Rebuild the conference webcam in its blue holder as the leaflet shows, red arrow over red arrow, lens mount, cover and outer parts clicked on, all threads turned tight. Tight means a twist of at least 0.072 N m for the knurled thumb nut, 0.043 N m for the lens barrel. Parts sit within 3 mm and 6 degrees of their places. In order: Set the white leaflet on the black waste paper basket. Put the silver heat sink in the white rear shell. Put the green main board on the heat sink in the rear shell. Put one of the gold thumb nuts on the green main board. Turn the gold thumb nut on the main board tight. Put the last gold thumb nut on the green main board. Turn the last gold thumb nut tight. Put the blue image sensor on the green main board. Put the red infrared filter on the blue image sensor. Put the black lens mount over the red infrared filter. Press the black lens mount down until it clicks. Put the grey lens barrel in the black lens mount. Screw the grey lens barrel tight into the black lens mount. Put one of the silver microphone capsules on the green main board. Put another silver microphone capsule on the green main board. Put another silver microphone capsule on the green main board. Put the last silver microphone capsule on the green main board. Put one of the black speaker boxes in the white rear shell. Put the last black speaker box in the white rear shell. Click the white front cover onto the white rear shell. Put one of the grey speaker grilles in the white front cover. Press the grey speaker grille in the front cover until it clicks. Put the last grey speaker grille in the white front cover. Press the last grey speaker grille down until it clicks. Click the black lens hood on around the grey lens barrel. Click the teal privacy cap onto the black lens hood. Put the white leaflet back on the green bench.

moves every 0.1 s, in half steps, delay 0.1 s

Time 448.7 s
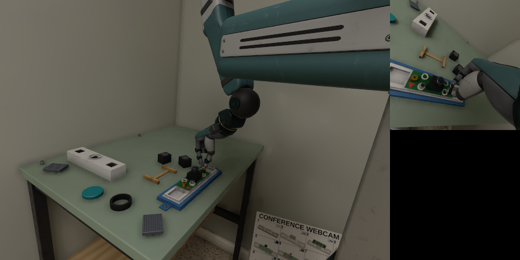C515 R512566393499600501442498582000t515536624i516558625m507544563e508435404

R501518502
hold
hold
hold
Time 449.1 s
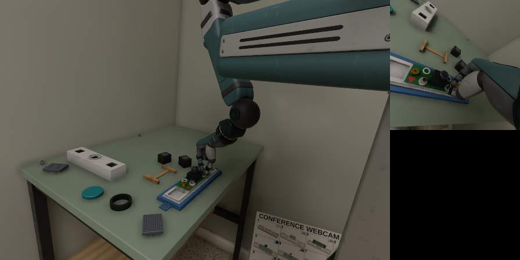C515 R513571393499600502443498582000t515536624i516558625m507544563e509441406

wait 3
R500506500
R501510498
R501512498
R500510500
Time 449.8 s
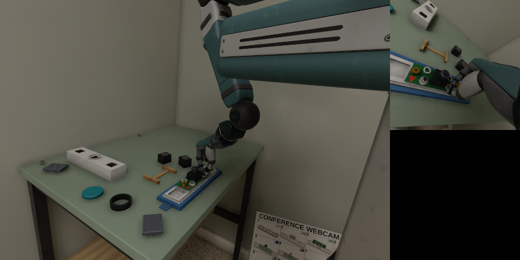C515 R513572393499600502443498582000t515536624i516559625m507544563e508443406

hold
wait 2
Rt500503499i500496499
Rt500499500i500499500
Rt500498500i500502500
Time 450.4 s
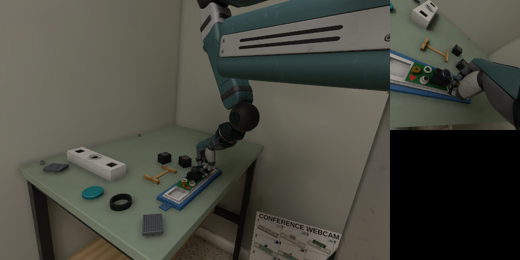C515 R513573393499600502443498582001t515536624i516559625m507544563e508443406

hold
hold
hold
hold
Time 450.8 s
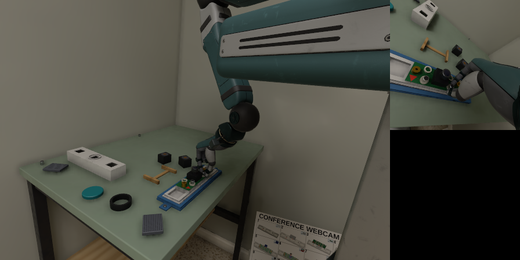C515 R513573393499600502443498582003t515534624i516560625m507544563e508443406

hold
R502480501
R499460502
R493458513499502502500
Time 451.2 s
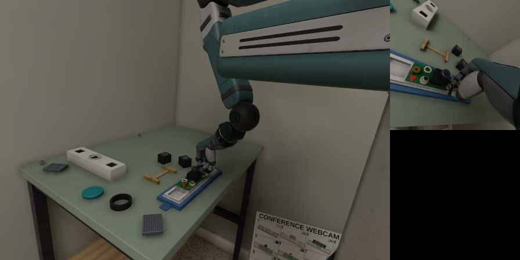C515 R513571393499600502443498582003t515534624i516560625m507544563e509442406

R481468526499506504500t500495500i499505500m500500501
R464478548499512510500m500500504
R451486568498518516500t500495500
R442488580497520518500i500502500m499500508
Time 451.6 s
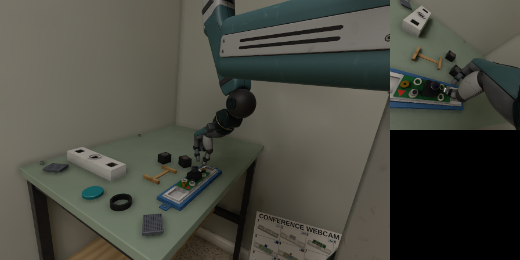C515 R508564399495600501447496585008t515531624i515564625m507544564e510431404

R438488585499520520500i500501500
R438488587499520520500t500499501
R438488587497520520500m500500502
R438488587496520522500m500500502
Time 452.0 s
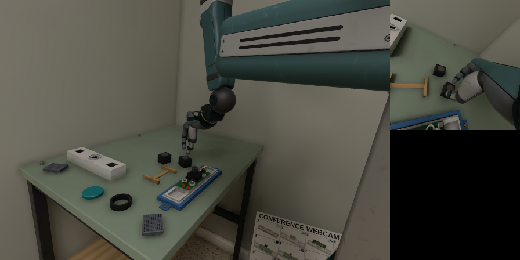C515 R493561419480598501463491592012t515528624i515566625m506544572e511425403

R440488587498520522500m500500502
R440488587498520522500
R440490587496518522500
R438490587496518522500
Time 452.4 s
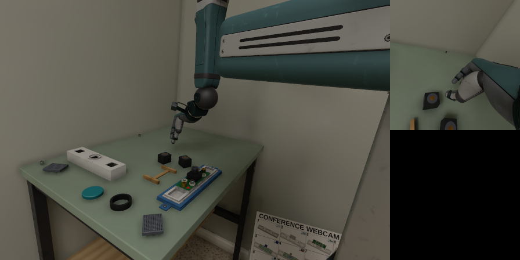C515 R481559436466594503477489597012t515528625i515566625m506543574e511426403

R438488587498518522500
R440488587498518522500
R440490586496518522500
R440490587496516524500
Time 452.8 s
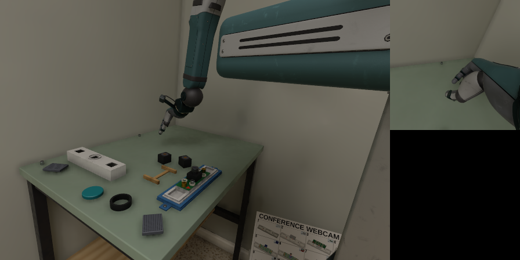C515 R465556457450586506494489599012t515528625i515566625m506543574e510432405

R440490587498516524500
R440490586496516524500
R440490586496516524500
R440492586496514524500
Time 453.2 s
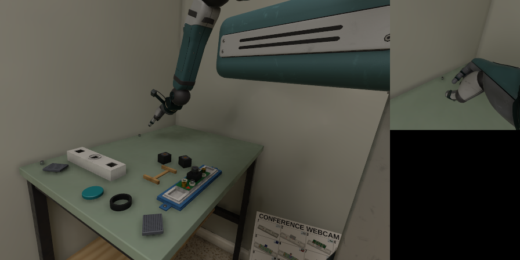C515 R450554476437577510507493600012t515528625i515566625m506543574e509443406

R443492582496514524500
R452492570497512520500
R464494559498510516500
R475496541499506512500
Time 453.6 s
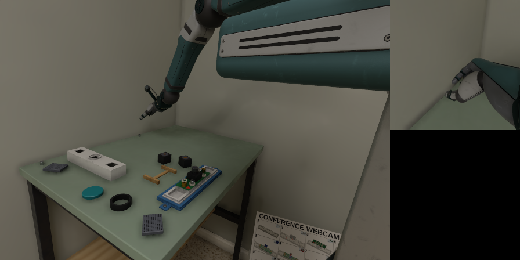C515 R438551492427566514517499599012t515528625i515566625m506543574e508457406

R485498527500504508500
R494500513
R501502504
hold
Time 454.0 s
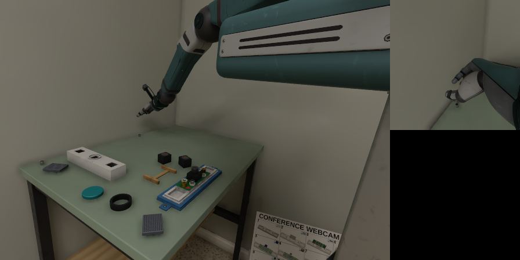C515 R434551497424563515520500598012t515528625i515566625m506543574e509462406

hold
hold
R500508500e500508500
R500524500e500524500
R500540500e500540500
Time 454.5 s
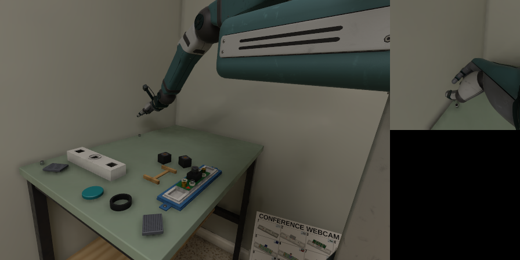C515 R435552497424563515520500598012t515528625i515566625m506543574e509465406

R500550500e500550500
R500556500e501558498
R500554500e501556498
R500546500e500548500
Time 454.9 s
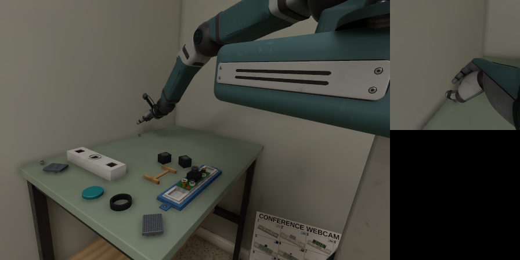C515 R435564497424563515520500598012t515528625i515566625m506543574e509477406

R500540500e500542500
R502534501e500534500
R502528501e499526502
R500516500e499514502
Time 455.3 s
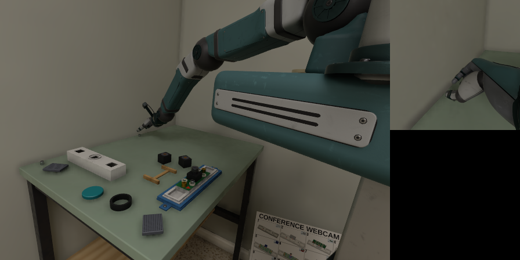C515 R435572497424563515520500598012t515528625i515566625m506543574e509484406

hold
hold
hold
hold
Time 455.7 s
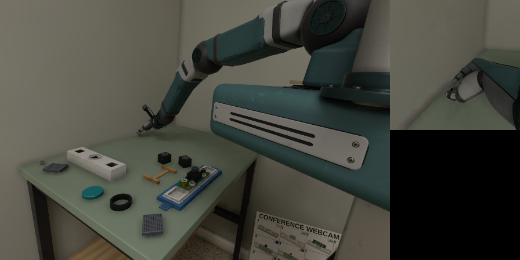C515 R435573497424563515520500598012t515528625i515566625m506543574e509485406

R500508500
R500512500
hold
R500502500
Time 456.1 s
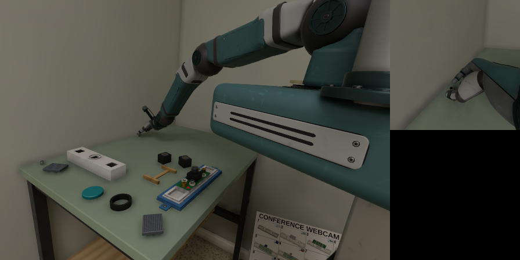C515 R435575497424563515520500598012t515528625i515566625m506543574e509486406

hold
hold
hold
R496508507
R492516514
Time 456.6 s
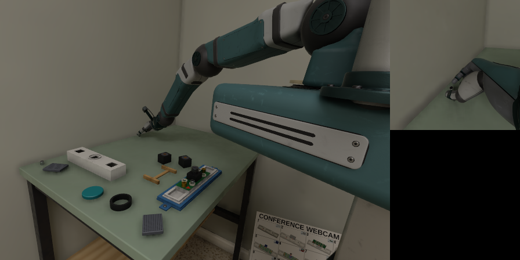C515 R434575498424563515520500598012t515528625i515566625m506543574e509489406

R493520511
R499518504
R502510501
hold
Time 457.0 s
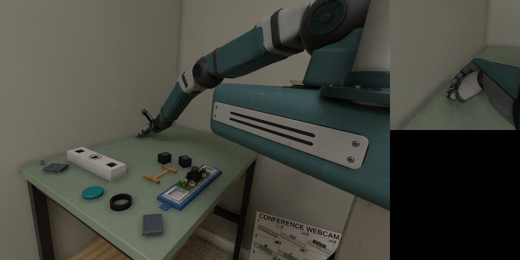C515 R433579499424563515520500598012t515528625i515566625m506543574e510495404

hold
R500502500t500506500i500495500
hold
Rt499506500i500495500
Rt499506499i500495500
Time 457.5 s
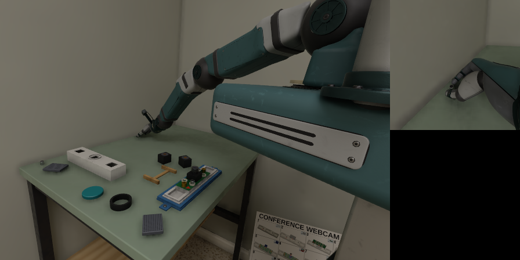C515 R433579499424563515520500598007t516531625i515563625m506543574e510496404

Rt499505499i501495500
Ri501495500
Rt500504499i501497499
Rm500500497
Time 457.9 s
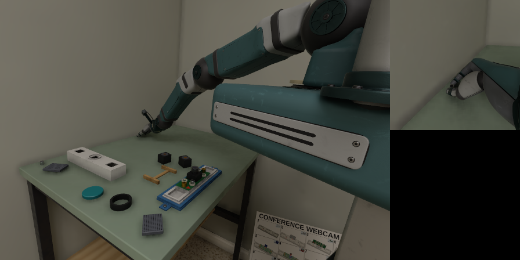C515 R433579499424563515520500598001t516535625i516559626m506544574e510496404

Rt499506499i500496499
Ri500496499m500500497
Rm500500497
hold
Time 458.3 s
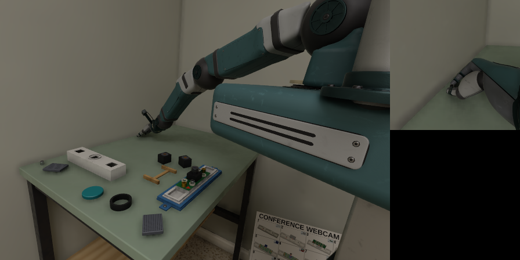C515 R433579499424563515520500598000t516536625i516559626m506544571e510496404

hold
R508490494
R517480482
R532480465
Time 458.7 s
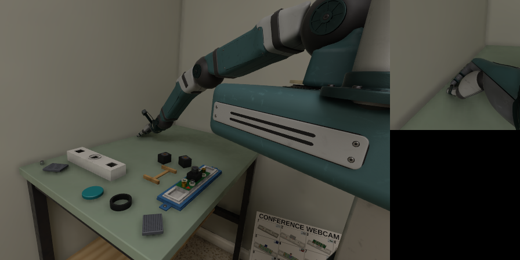C515 R434579499424563515520500598000t515536625i516559626m506544569e510494405

R547492446500502500500t501505498i501494498m500500499
R559498433t501506498m500500498
R564498424t501507498i501493498m500500497
R565498420500502500500t501508498i501493498m500500497
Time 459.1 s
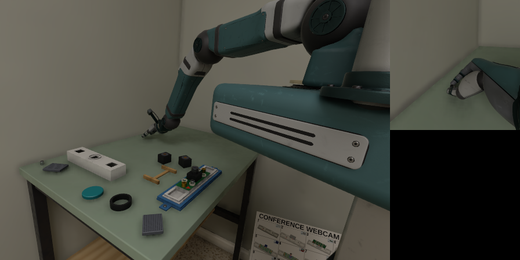C515 R446576486424563517521500598000t515536624i516559626m506544568e510471407

R564500422i501492497m500500497
R564500422498502499500
R564500422498502499500m500501498
R564500422500502500500t502508497m500501498
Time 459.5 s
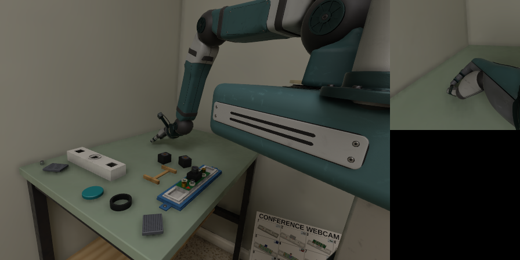C515 R460575469424563518523500597000t515536625i516558625m506544565e511461407

R564500422500502500500
R564500424500502500500
R561502427500502500500
R552504437499502502500
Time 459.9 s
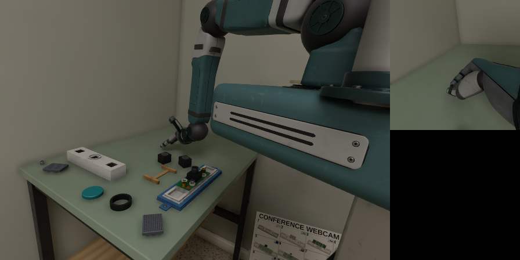C515 R475575453425563519525500597000t516536624i516558625m506545563e513457408

R540508451499502502500
R523516469
R510522486500500500500t501507498i501494498
R503516495t500505499i500496499m500500501
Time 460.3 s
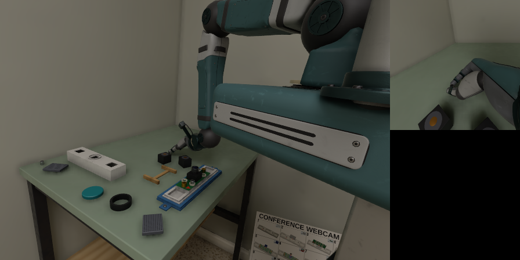C515 R482578444425563521526500597000t516536624i516558625m506545563e514460409

Rt500504499m500499503
hold
Rm500499503
Rt500503499i500497499
